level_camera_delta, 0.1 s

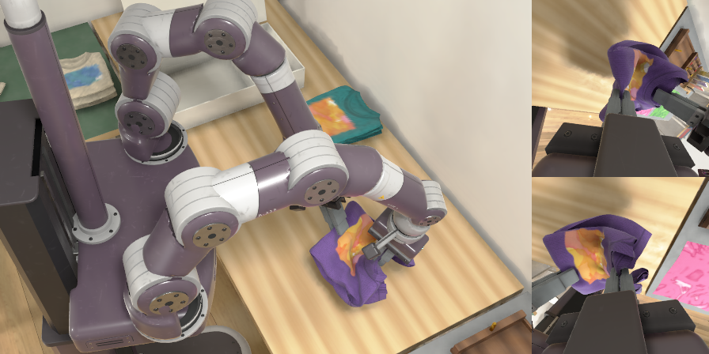R 226 1107 695, -17 97 15, 74 23 -63, 7. L 147 1108 768, 35 89 -29, 68 -46 -57, 6. Base. Camera 1313, 0 78 63, 100 0 0

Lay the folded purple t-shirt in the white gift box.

R500500499500500500501 L500500499500500500498 B501501504
